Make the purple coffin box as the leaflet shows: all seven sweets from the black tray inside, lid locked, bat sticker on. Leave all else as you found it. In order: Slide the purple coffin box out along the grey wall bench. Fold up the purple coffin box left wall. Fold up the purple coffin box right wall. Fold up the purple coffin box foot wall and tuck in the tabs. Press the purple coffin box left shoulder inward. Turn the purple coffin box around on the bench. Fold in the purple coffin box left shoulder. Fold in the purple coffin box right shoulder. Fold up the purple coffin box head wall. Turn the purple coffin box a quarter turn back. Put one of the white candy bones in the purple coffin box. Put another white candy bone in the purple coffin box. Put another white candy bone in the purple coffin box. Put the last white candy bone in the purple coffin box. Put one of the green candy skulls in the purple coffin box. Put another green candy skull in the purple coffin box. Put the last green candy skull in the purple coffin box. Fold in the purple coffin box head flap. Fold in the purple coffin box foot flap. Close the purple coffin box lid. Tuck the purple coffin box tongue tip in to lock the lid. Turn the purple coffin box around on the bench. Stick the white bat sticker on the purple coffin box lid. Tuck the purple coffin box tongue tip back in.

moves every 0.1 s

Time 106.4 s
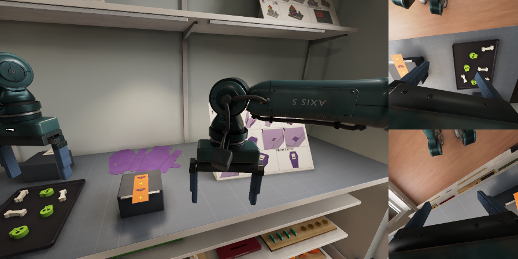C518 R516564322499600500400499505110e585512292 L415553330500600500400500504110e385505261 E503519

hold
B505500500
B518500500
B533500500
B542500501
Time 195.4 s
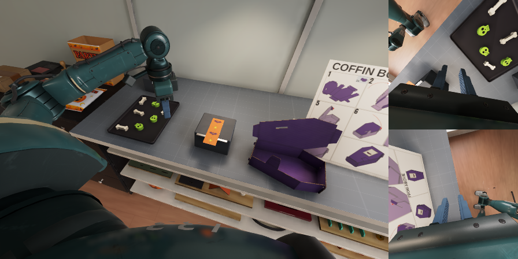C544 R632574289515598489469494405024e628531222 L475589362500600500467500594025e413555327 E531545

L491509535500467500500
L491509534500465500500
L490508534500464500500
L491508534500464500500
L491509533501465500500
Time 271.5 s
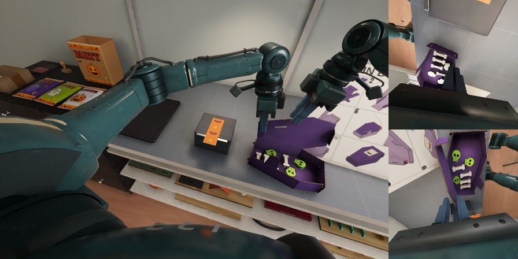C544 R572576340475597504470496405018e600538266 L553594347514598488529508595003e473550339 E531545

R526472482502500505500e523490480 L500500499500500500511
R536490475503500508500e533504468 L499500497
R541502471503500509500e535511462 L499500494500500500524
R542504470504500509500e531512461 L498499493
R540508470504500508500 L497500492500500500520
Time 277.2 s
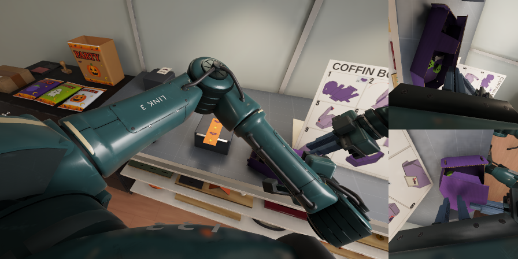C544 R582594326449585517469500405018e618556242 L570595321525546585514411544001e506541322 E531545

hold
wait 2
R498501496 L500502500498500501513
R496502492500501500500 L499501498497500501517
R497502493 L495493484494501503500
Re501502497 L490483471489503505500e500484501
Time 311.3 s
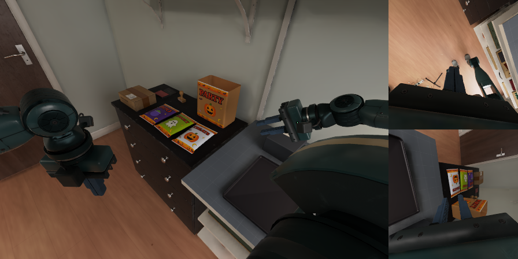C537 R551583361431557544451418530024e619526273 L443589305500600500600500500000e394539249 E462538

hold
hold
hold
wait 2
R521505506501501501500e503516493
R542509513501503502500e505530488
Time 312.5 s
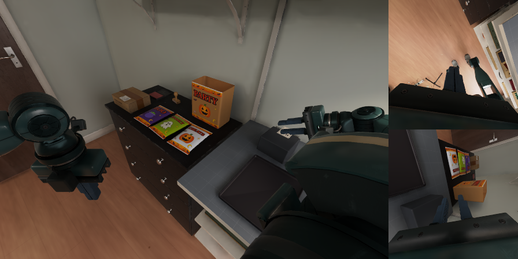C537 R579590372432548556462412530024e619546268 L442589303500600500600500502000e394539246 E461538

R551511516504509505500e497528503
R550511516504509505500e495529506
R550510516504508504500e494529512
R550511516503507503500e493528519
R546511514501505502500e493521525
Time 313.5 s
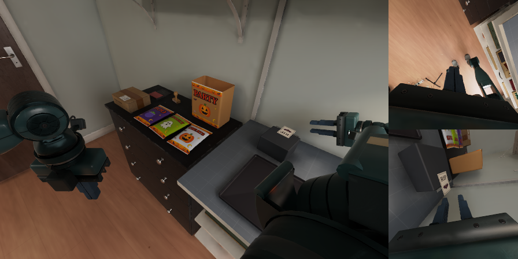C537 R614597383439538569475407529024e615565278 L442589303500600500600500502000e394539247 E461538

hold
R502512500506500505500e490523503
R502524500511500510500e482540509
R496529506511500510500e479539515
R491523511509500507500e480530518
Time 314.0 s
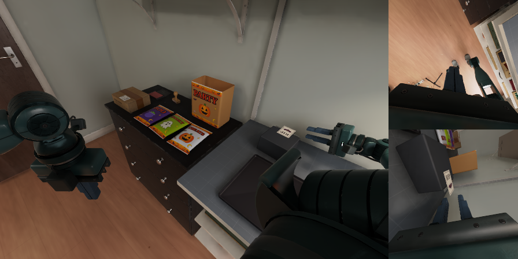C537 R613606385436520574487402515024e609577282 L442589303500600500600500502000e394539246 E461538

R492512508e487518512
R497505503501501501500e495506504
Re500500500
hold
hold
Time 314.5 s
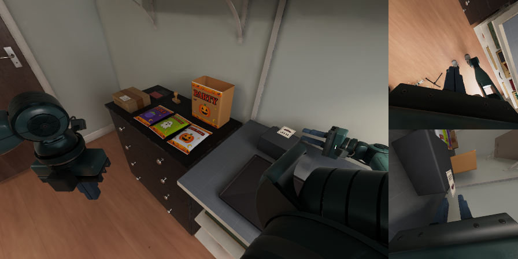C537 R612608386436517575489402513024e606582285 L442589303500600500600500502000e394539247 E461538

R500499500
hold
R499500501
R494502507
R488504515
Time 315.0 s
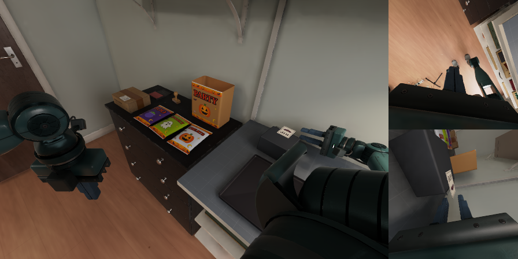C537 R610609388436517575489401513024e606582285 L442589303500600500600500502000e394539247 E461538

R485504519
R486504517
R491503511
hold
R500500500
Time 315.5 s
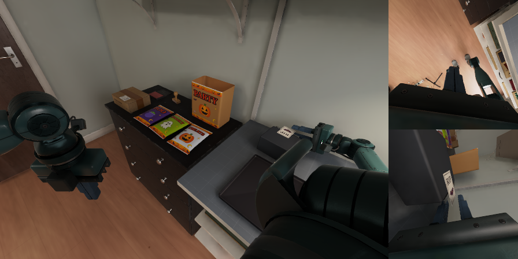C537 R606610394436517575489402513024e603583290 L442589303500600500600500502000e394539247 E461538

R501500499500500500493
hold
R500500500500500500493
R500500500500500500493
R500500500
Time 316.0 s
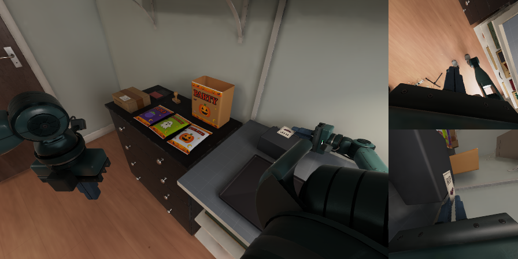C537 R606610394436517575489402513010e603583290 L442589303500600500600500502000e394539247 E461538

R500500500500500500496
hold
R500500500500500500497
hold
hold
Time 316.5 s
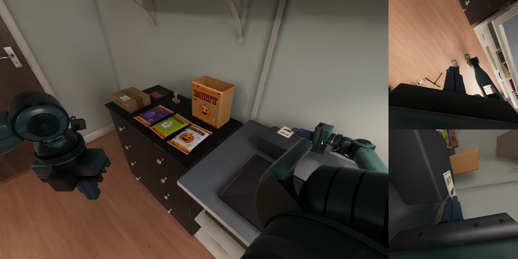C537 R606610394436517575489402513000e603583290 L442589303500600500600500502000e394539247 E461538

R499492499
R497483497
R492469490500499500500
R484461482500497499500
R466469479499492498500
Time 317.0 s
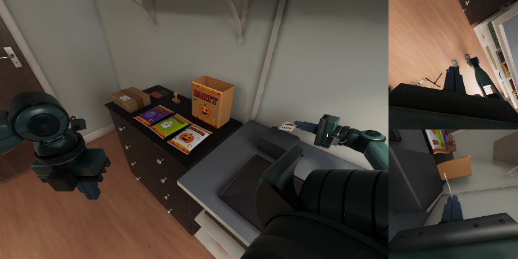C537 R600597389434519573487402513000e607581281 L442589303500600500600500502000e394539247 E461538

R449483479498487496500
R441491480498485495500
R440493480497484495500
R440493480497484495500
R440494480497483495500
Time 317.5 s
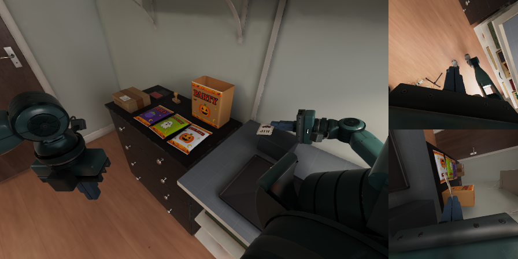C537 R569592378419529551474404513000e611577274 L442589303500600500600500502000e394539247 E461538

R440494479498483495500
R441493480498484495500
R442493480497484495500
R441493480497484495500
R442493480497484495500
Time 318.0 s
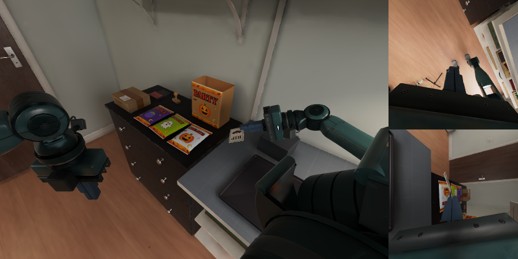C537 R537588367411539524462408507000e613569282 L442589303500600500600500502000e394539247 E461538

R442493479498484495500
R443493479498484495500
R443492480497486495500
R444491482498491497500
R447492484500495499500e489473535
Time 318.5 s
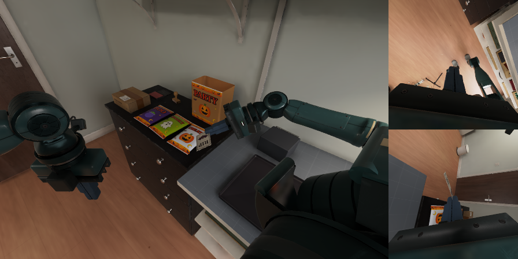C537 R507584356412547501453412501000e611556302 L442589303500600500600500502000e394539247 E461538

R467495490e492480522
R489498496500500500500
hold
R501500501
B499500499
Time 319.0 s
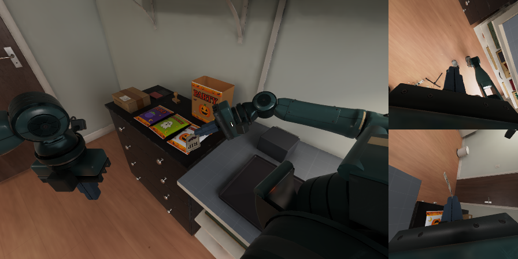C537 R501583354412547501453412501000e609551307 L442589303500600500600500502000e394539247 E461538

R500500501 B497501492
B491503480
B485504465
B479506452
B475507441
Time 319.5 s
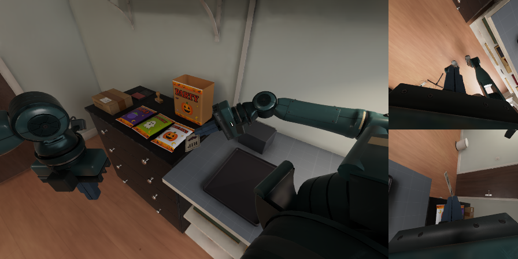C537 R501583354412547501453412501000e606551311 L442589303500600500600500502000e393539245 E461538

B472509433
B470510428
B469510427
B469510428
B471509433
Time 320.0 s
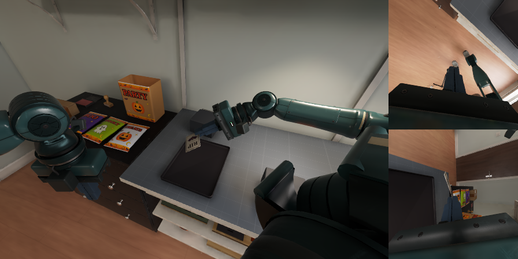C537 R501583354412547501453412501000e605551311 L442589303500600500600500502000e392539245 E461538

B475508440
B479506450
B485505463
B490503477
B496501490
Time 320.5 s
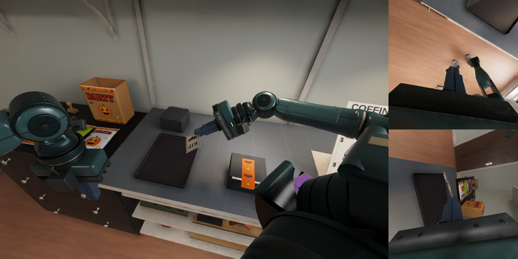C537 R501583354412547501453412500000e608552308 L442589303500600500600500502000e393539247 E461538

B499498493
B499495486
B496492474
B493490463
B492488454
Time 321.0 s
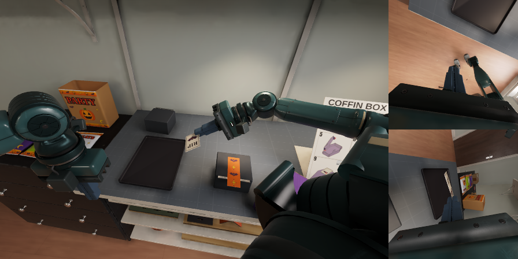C537 R501583354412547501453412501000e606551309 L442589303500600500600500502000e393539244 E461538

B491485445
B489483438
B488482432
B487481426
B486479423
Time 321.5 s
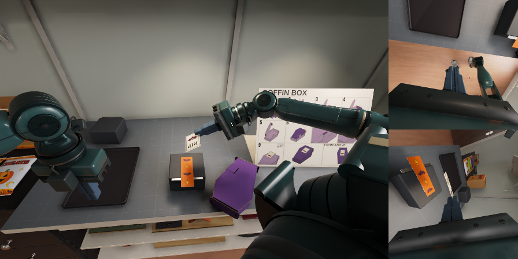C537 R501583354412547501453412501000e605551310 L442589303500600500600500502000e392539243 E461538

B486478421
B486478419
B486479419
B486480422
B487480425
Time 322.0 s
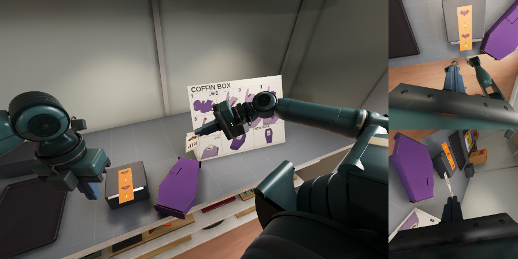C537 R501583354412547501453412501000e605551310 L442589303500600500600500502000e392539243 E461538

B488481429
B489483435
B490485442
B492486450
B494489459
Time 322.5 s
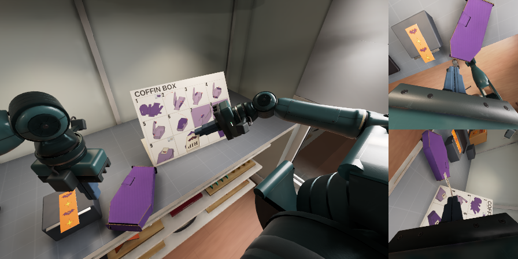C537 R501583354412547501453412501000e606552309 L442589303500600500600500502000e392539245 E461538

B495491469
B496494480
B498497490
hold
hold
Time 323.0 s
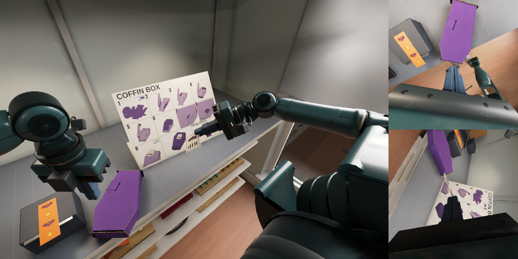C537 R501583354412547501453412501000e609551307 L442589303500600500600500502000e394539247 E461538

hold
hold
R482507488500499502500e496489510
R463514476500499504500e489480522
R454517470500499504500e481480531
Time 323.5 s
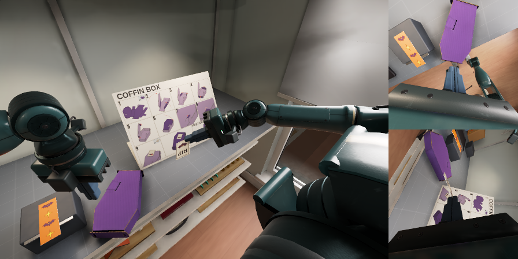C537 R493586349410544500456410500000e606547312 L442589303500600500600500502000e394539247 E461538

R455516471501499505500
R459515473500499505500
R464513477500499504500
R467513478500499503500
R469513478500499503500
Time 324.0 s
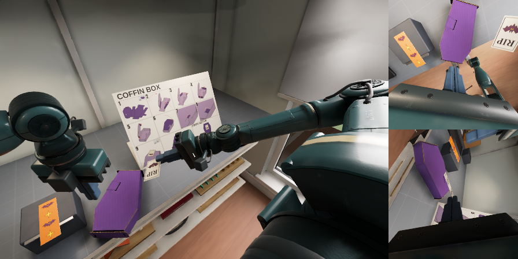C537 R471595334407537498463407500000e592544328 L442589303500600500600500502000e394539247 E461538

R470512479500499504500
R467512479500500504500e473525516
R461514475500500504500e463525519
R457514472500499505500e455525519
R457518471500499503500e451524517
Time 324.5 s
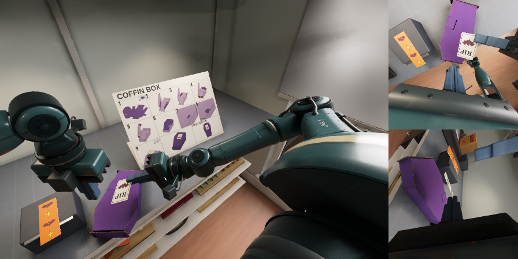C537 R453601323405531497469405499000e574557337 L442589303500600500600500502000e394539247 E461538

R465515476500499502500
R482508487
hold
hold
hold
hold
